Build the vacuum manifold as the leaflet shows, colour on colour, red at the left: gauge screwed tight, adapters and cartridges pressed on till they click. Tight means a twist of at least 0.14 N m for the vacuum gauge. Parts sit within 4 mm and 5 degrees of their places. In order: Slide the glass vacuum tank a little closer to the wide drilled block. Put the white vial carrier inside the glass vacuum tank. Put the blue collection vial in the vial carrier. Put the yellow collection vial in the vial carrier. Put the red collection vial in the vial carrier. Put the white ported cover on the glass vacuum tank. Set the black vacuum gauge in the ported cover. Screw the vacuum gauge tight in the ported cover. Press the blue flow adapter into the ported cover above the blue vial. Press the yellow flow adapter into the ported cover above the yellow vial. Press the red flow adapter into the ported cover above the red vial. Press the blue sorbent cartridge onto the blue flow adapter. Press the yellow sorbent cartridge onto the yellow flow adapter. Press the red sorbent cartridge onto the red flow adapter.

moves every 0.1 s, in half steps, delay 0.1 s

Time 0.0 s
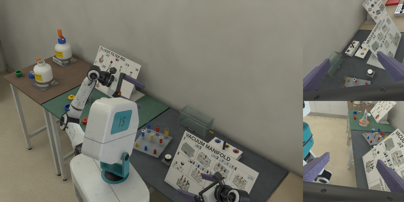C536 R543777492447551567578500562128e561791393 L490741599586551501490520402128e398772583

hold
R500496500 L500494500
R500482500e500482500 L500482500e500482500
R500464500e500464500 L500464500e500466500
R500452500e501454502 L500452500e500454500
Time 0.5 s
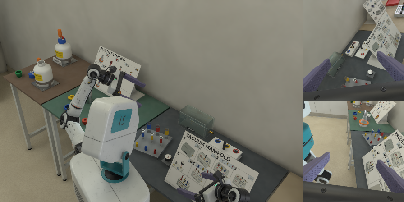C536 R543774492447551567578500562128e561790394 L490738599586551501490520402128e398770583

R500448500e504452503 L500448500e498448501
R500452500e503454501 L500452500e498452501
R500460500e500460500 L500460500e500460500
R500468500e496464497 L500468500e502468499
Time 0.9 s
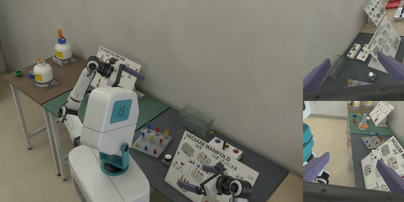C536 R543763492447551567578500562128e561780394 L490727599586551501490520402128e398759583

R500480500e496474495 L500480500e503482496
hold
hold
hold
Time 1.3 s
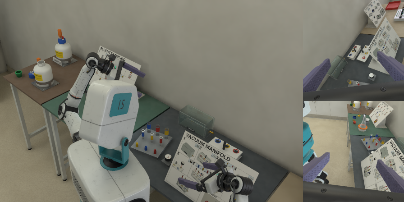C536 R543760492447551567578500562128e560774393 L490724599586551501490520402128e399755583

hold
hold
hold
R500502504496502500500
R502504508491506500500
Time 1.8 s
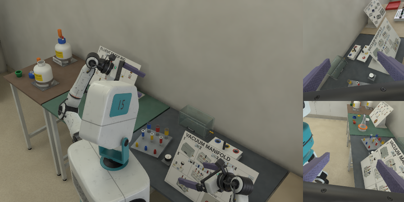C536 R543759492447552567579500562128e561774393 L490724599586551501490520402128e398755583

R504508513487510500500e512476503
R506512517482514500500e517466503
R510514520477520498500e521458506
R515516522472526498500e522448505
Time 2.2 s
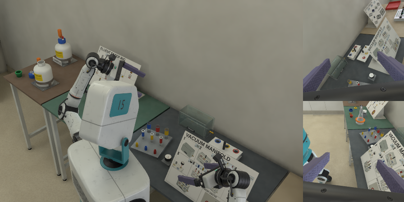C536 R544762496453560565584507555128e563770395 L490724599586551501490520402128e398755583

R523520520470532497500e522440505
R533522517471538496500e520434499
R542522513472544493500e517432498
R551518509474548493500e513432496
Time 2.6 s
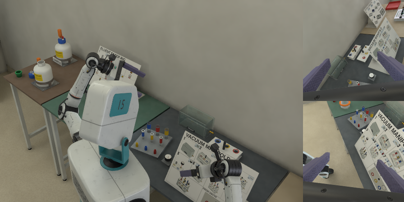C536 R550766500471575560595514529128e568757396 L490724599586551501490520402128e398755583

R560516504478552491500e510426497
R568512498482556491500e505428488
R573506489488556490500e499428485 Le500502500
R574498484493554490500e495430480
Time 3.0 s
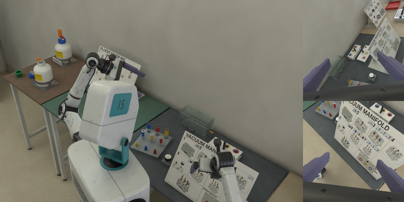C536 R564770500499585553599510487128e570741395 L490724599586551501490520402128e398755583

R574494479497552488500e492436484
R571492477499548489500e490446485
R565488477503544492500e489454487
R557486476504538494500e489462487
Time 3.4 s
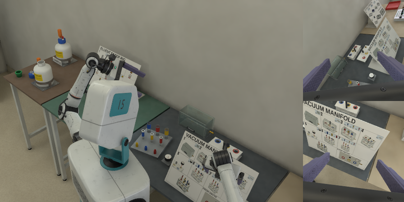C536 R579768496524585547587502452128e569728391 L490724599586551501490520402128e399755583

R545488478504530494500e489468487
R534490483504522494500e492478488
R522494489503514496500e495486494
R511496495
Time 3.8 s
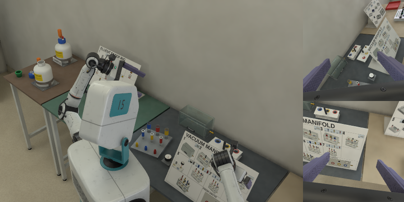C536 R589766492537582543575500434128e567721388 L490723599586551501490520402128e399755583

hold
hold
hold
B500500502
B500500507
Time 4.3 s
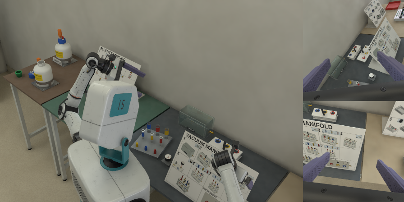C536 R589765491538582543575500433128e566720388 L490723599586551501490520402128e399755583

B500500514
B500500522
L498500501 B500500529
B500500536
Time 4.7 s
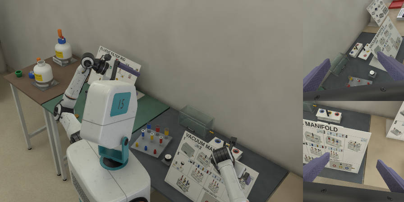C536 R587765498535582545578500437128e569720393 L483723601586551506495520402128e394755581

R499500503 B500500543
L498500501 B500500550
B500500556
B500500561
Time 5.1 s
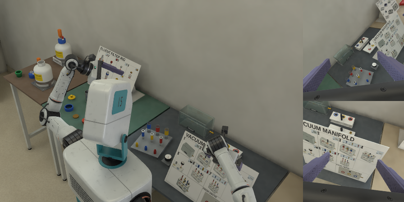C536 R580766517529582549586500449128e576720408 L462723603584551517508520402128e378755572

B500500566
B500500570
L498500500 B500500574
B500500577
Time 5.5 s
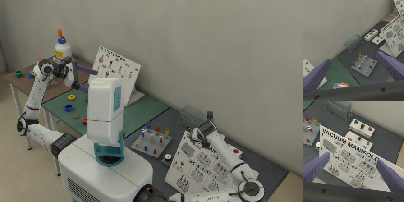C536 R566766542518582554595500467128e583720434 L432723602579551534528520406128e357755555

R498500500 B500500580
B500500582
B500500583
B500500583
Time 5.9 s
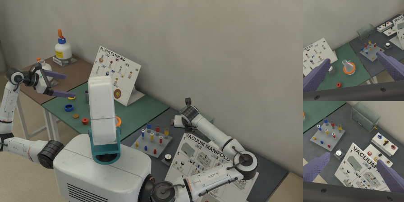C536 R541766567505582557600500491128e585720466 L397723593568551552550520416128e336755530

B500500583
B500500582
B500500580
B500500578
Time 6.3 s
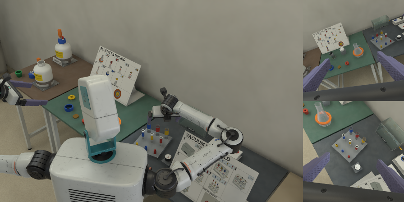C536 R511766585490582556599500516128e579720499 L365723575553551568570520431128e322755498

B500500575
B500500572
B500500567
B500500562
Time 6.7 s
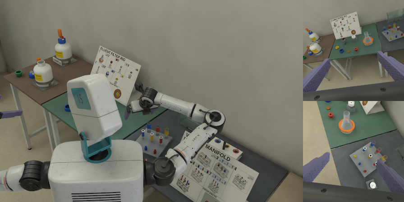C536 R481766595478582552592500538128e566720527 L341723552536551578583520448128e316755467

R502500501 B500500557
L501500501 B500500552
B500500545
B500500538
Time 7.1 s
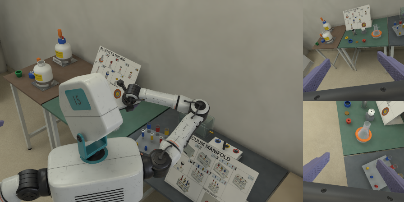C536 R458766598470582548585500553128e552720545 L327723532523551583591520463128e316755443

R503500500 L501500502 B500500531
B500500525
B500500517
R502500499 L501500502 B500500509
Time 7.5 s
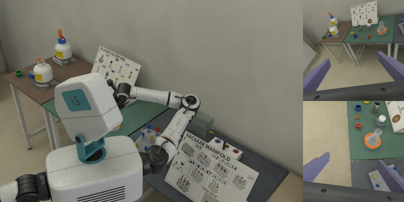C536 R445766598465582545580500560128e543720555 L321723521515551585594520471128e319755429

B502500500
B508500490
B516500477
R501502504 L500502507 B526499465
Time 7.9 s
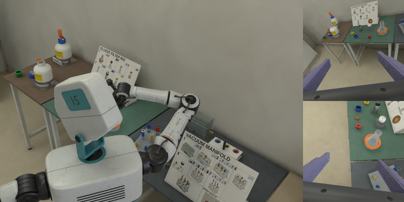C536 R447765599466582546580500560128e542720556 L321723524516551585593520470128e318755430

R501502504500502500500 B535498453
R503502503 B542498444
B547498436
L501500501 B551497430
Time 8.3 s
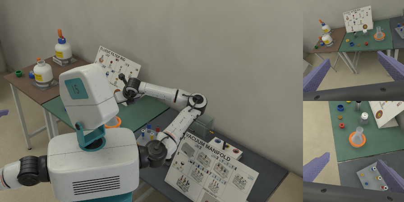C536 R464765614474582551589500546128e551720557 L328723559529551581588520456128e312755462

B554496426
L503500503 B556496424
B556496424
B553496427
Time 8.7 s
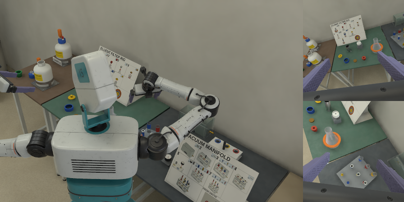C536 R493766631486582555597500525128e565720555 L349724608546551572576520438128e310754515

B549496432
B544497439
B538498448
B531499458
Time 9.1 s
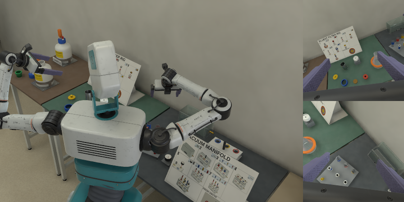C536 R522766640497582557600500505128e577720551 L376724646560551562562520424128e320754565

L497498497 B522500469
B513500482
R496498499 L495498495
hold
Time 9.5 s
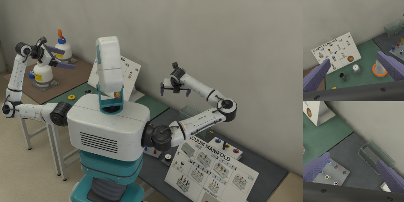C536 R534766642501582557600500497128e583720548 L388724660564551557555520419128e328754587

hold
hold
R502502501500498500500
R500500500
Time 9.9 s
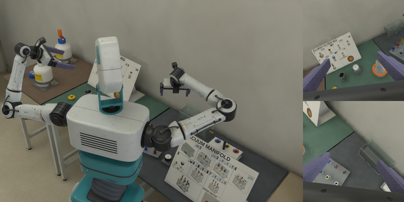C536 R533766642501582557600500497128e583720549 L388723659564551557556520419128e328755587

hold
hold
hold
E496501
E480505
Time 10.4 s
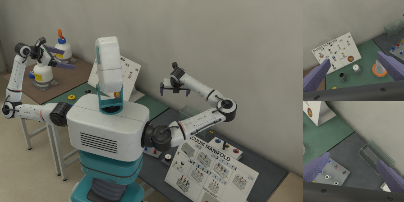C536 R533766642501582557600500498128e583720548 L388723659564551557556520419128e328755587

E451512
E417520
E387528
E365533
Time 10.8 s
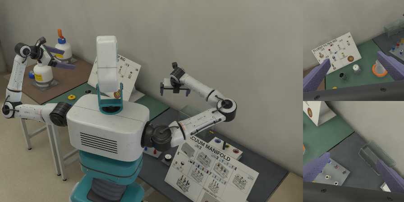C536 R533765642501582557600500498128e583720548 L388723659564551557556520419128e328755587

E355536
E357535
E372532
E398525
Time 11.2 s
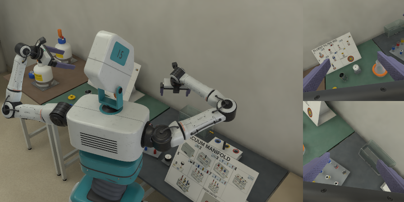C536 R533765642501582557600500498128e583720548 L388723659564551557556520419128e328755587

E433517
hold
hold
hold
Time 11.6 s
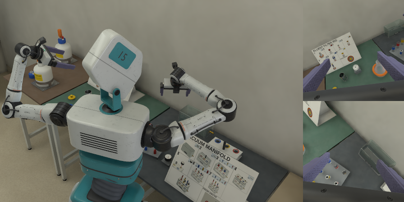C536 R533766642501582557600500498128e583720548 L388723659564551557556520419128e328755587

hold
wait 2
R503504500500498500460
R517518501500490500460
R535538505500482500460
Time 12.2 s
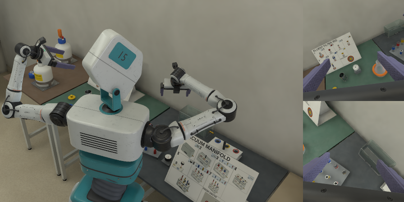C536 R534766642500582557600500500128e583721548 L388724659564551557556520419128e328755587

R552556506498472499500
R562568506498466499460
R566572507500464500460
R569574507500464500471
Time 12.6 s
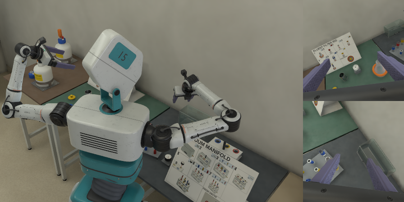C536 R545779643488583555598500521063e587728541 L388723659564551557556520419128e328755587

R569574507498464499500
R567574506498464499500
R567574506500462500500
R569572504501462498500
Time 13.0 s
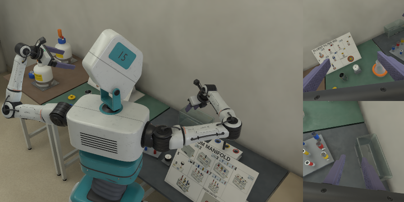C536 R560795645473583549588501547044e588736537 L388723659564551557556520419128e328755587

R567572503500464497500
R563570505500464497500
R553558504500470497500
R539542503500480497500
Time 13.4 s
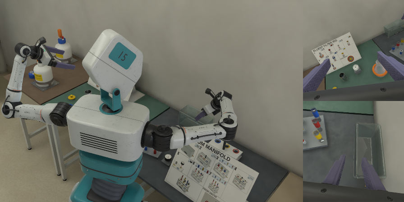C536 R574811646461583540572501569044e586744544 L388723659564551557556520419128e328755587

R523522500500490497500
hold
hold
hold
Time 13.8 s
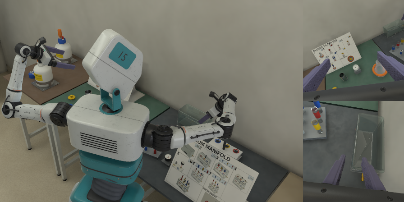C536 R578815646459584537567500574044e584747550 L388723659564551557556520419128e328755587

hold
hold
R486500517500500500496
R473500537
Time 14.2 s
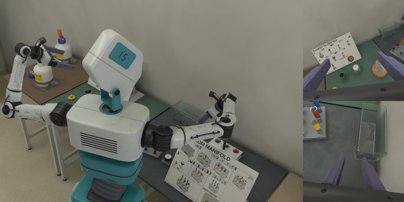C536 R578815646460584537568500574044e584747550 L388723659564551557556520419128e328755587

R463500552
R462504554500500500506e473500550
R465518544e475504537
R471532533e478512531
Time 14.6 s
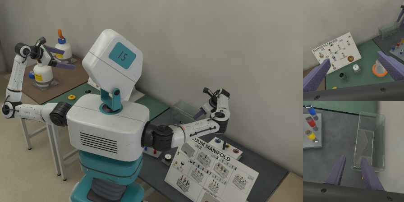C536 R570815657459584537567500574040e579748559 L388723659564551557556520419128e328755587

R474544525
R478546524
R479548519
R479544519
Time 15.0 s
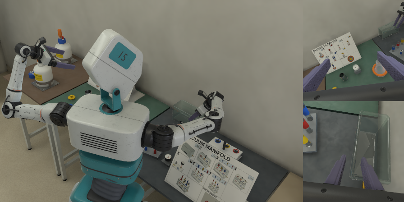C536 R564825662459584537567500574040e574751566 L388723659564551557556520419128e328755587

R482538516
R487528513
R494516508
hold
